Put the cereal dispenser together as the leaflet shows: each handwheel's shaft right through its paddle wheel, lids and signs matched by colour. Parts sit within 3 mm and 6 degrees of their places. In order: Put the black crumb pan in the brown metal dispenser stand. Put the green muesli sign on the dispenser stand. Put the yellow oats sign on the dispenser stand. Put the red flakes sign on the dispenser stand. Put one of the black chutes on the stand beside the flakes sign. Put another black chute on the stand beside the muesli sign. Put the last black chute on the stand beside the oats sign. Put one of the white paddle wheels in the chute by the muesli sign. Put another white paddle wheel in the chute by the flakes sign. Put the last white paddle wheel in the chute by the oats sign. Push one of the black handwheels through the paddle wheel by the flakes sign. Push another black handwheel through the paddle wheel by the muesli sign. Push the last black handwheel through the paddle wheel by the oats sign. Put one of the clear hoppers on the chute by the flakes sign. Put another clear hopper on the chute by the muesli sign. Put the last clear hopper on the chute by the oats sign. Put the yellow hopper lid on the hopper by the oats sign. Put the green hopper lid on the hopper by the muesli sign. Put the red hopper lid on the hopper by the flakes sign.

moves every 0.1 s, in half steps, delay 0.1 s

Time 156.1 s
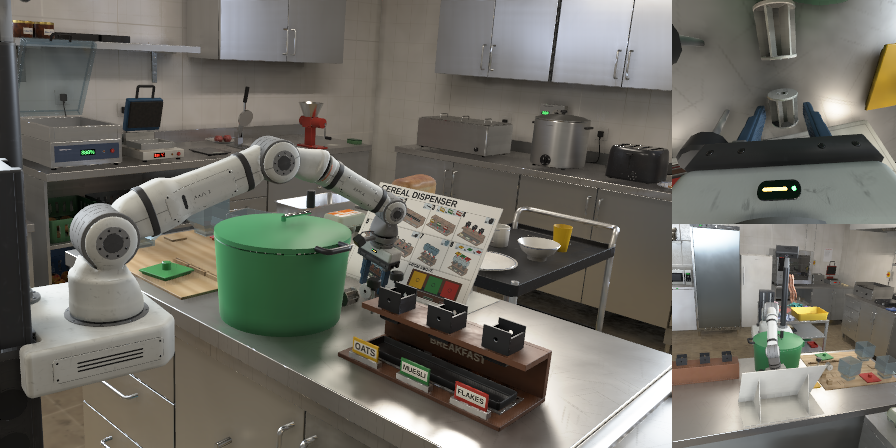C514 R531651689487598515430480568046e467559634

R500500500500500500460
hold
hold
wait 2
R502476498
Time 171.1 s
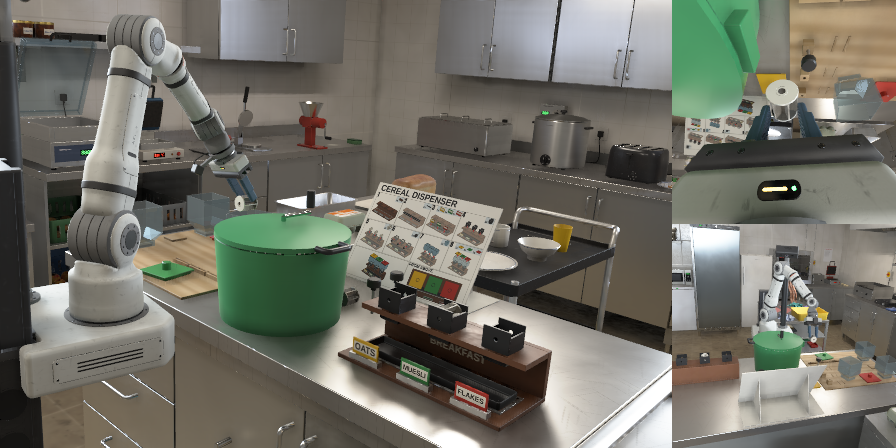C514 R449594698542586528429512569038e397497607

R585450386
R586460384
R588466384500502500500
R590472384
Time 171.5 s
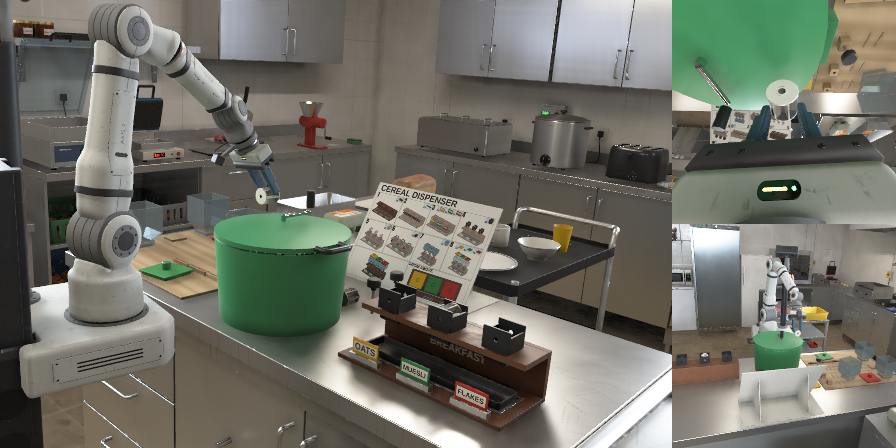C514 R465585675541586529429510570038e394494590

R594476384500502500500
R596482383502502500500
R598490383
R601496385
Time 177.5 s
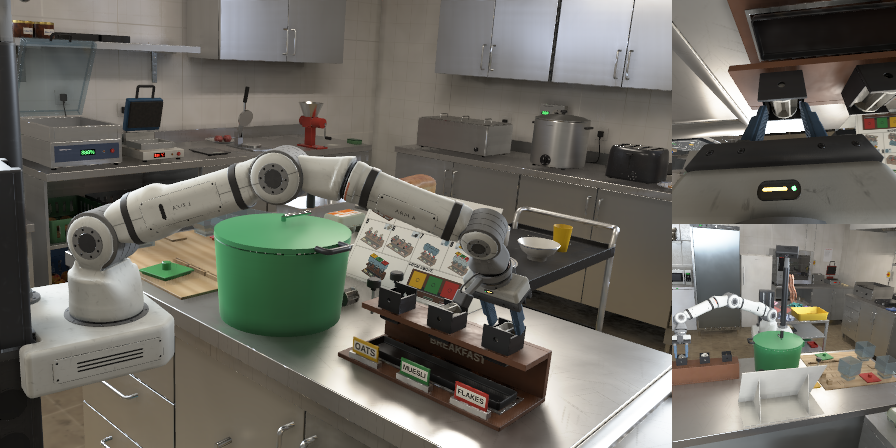C514 R586619555536586537428500569047e477554558

R483460485
R481456488502504502500
R482472504503510506500
R482488526503518514500
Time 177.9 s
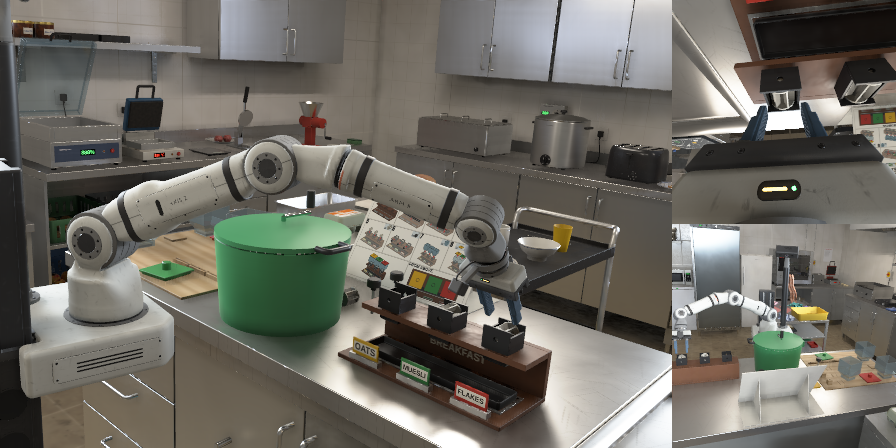C514 R582613553536586537430498572047e474548557

R478490546504526518507
R471490565506534524500
R466490575506540528500
R465492579507544530500
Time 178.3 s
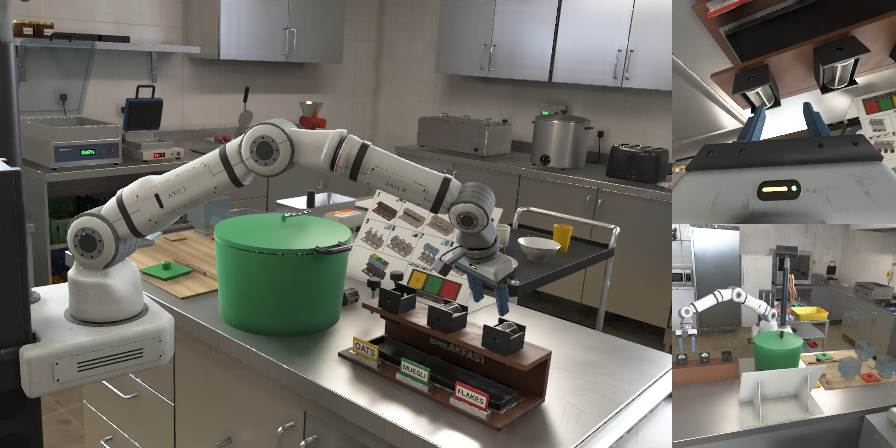C514 R577611565530590533449486585054e471540564

R465492579504546528500
R465492579502546526500
R465490581502546526500
R463492581502546526500
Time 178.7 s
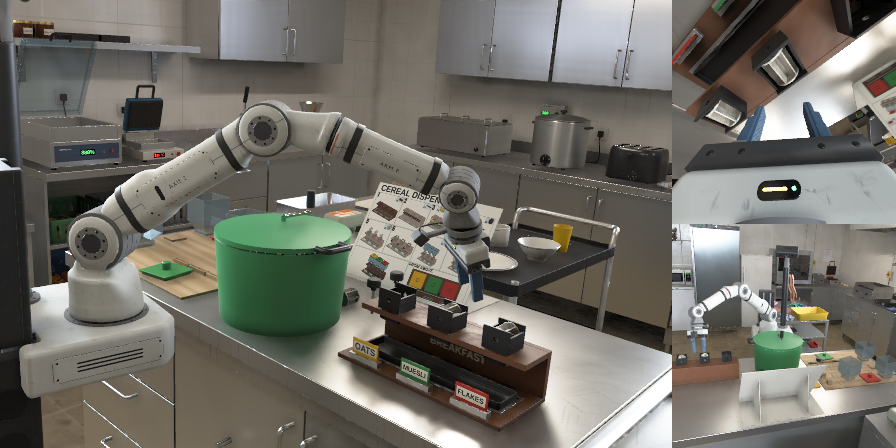C514 R570610581522594527481477596054e468533574

R463492579502546526500
R463492579500548524500
R465492579498548524500
R465496581498548524500
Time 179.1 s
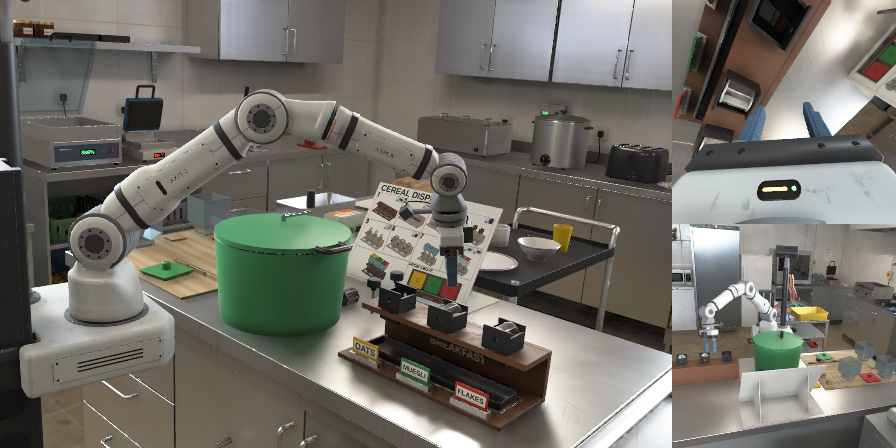C514 R563608597514597521517477596054e465529583

R465500579498548522500
R462506577496550520500
R460508578494550521500
R460512578494550521500
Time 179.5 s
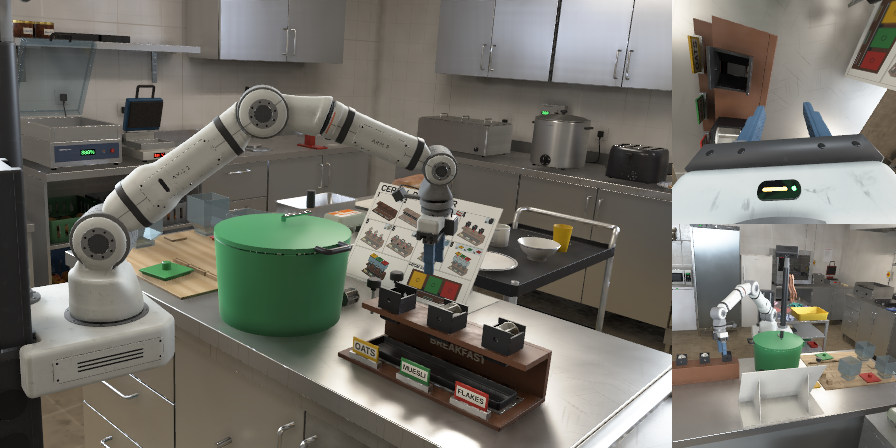C514 R555609613505599515551485584054e464529592

R463516579494548519500
R460518578492548519500
R460520578489550517500
R460522576489550517500
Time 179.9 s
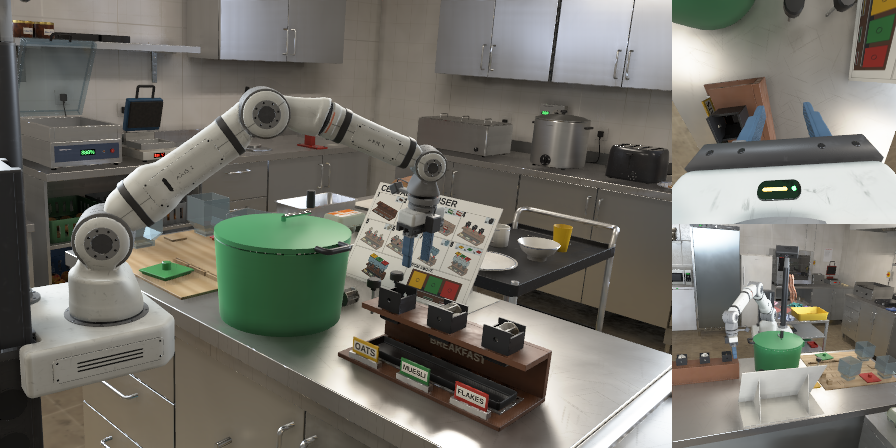C514 R548613628496600509578498563054e464531601

R460526578489550515500
R460526578487550515500
R460528578485550513500
R460530576485550513500
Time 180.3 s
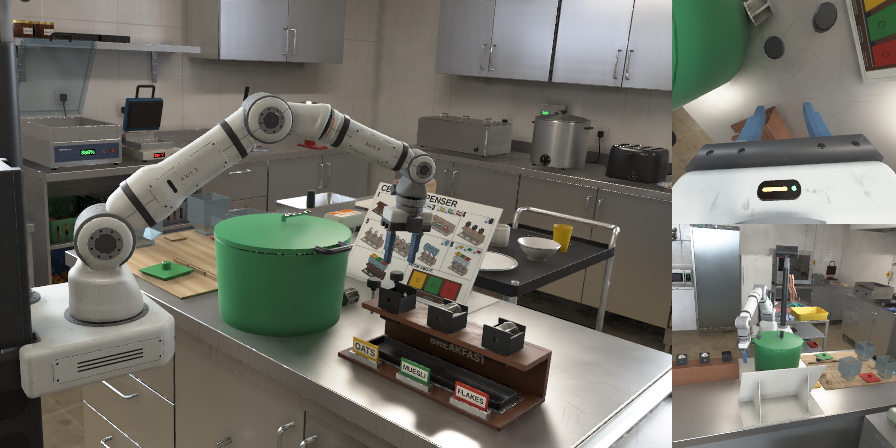C514 R540618644487599503594511532054e464535611

R460532576485550513500
R458530576485550511500
R460532576483548510500
R460530572481548510500
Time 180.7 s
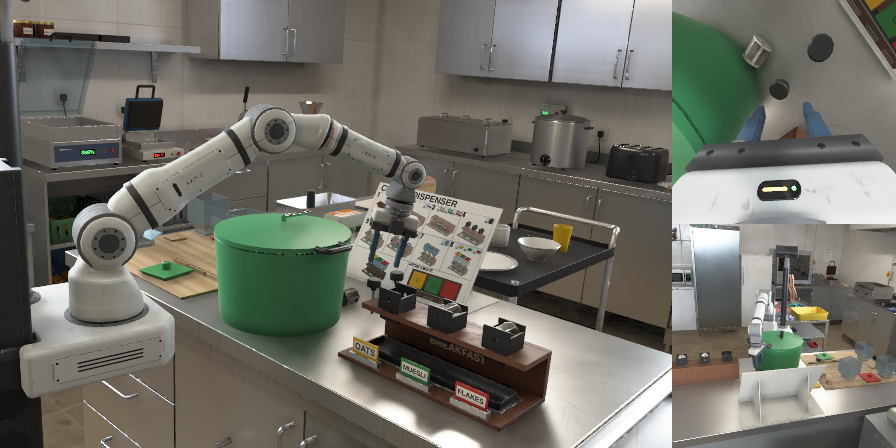C514 R532624659479598497598521497054e465542621

R459532566481548510500
R461532560481550510500
R462532551479548508500
R467534537479546508500
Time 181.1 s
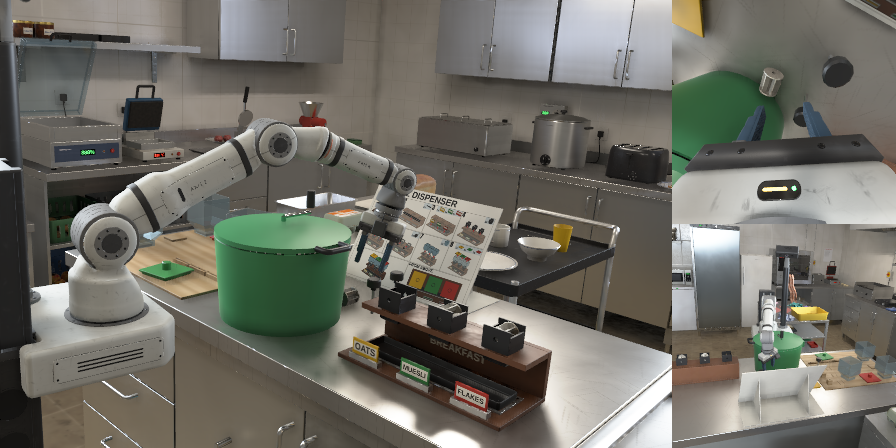C514 R525630670472596493591524466054e465549628

R470534523480542506500
R474532504482538506500
R477530494484532505500
R481528490490524503500
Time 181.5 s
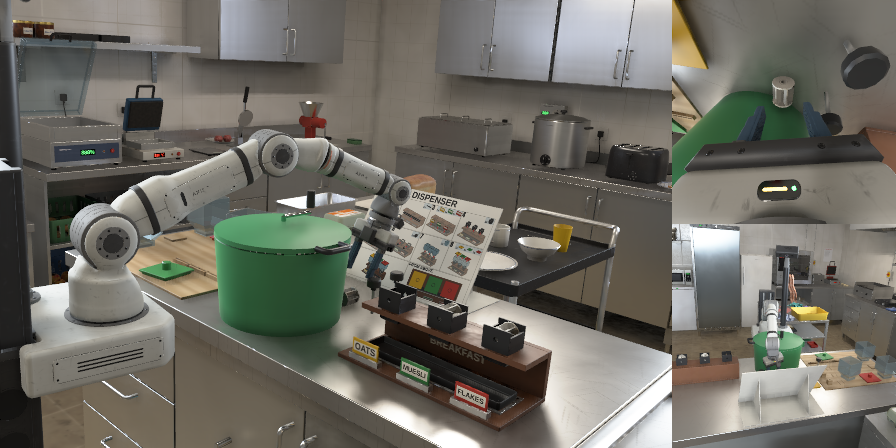C514 R519637674464593488575521437054e466556633

R487524493494514501500
R492514495498506500500
R494512499
hold
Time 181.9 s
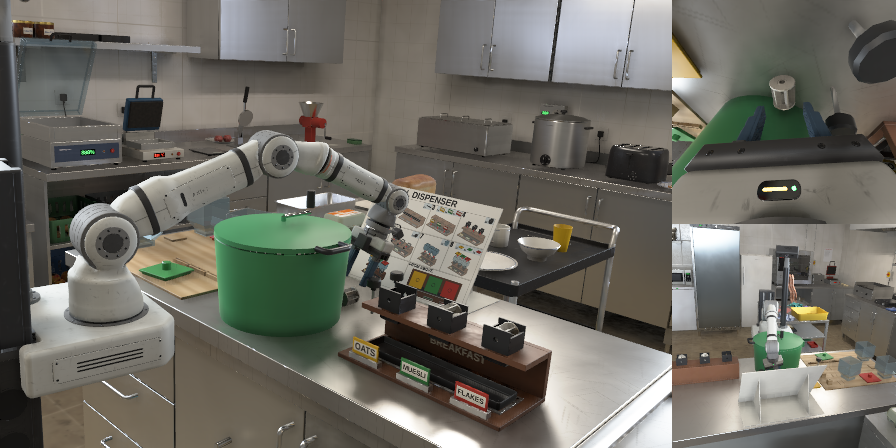C514 R517641673463592488570520431054e466556632

hold
hold
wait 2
R492518497
R483536493
